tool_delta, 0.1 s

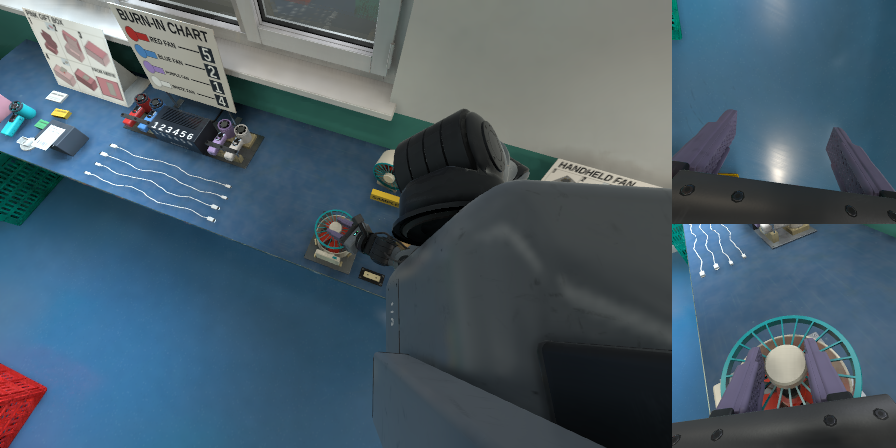R 1 794 298, -65 53 55, 65 0 76, 42. L -192 817 -402, -13 99 3, 50 4 86, 94. Base. Head -86 69. Camera 925, 0 93 36, 100 0 0

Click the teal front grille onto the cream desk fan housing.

R492496496502500499490 L500500500 B500500500
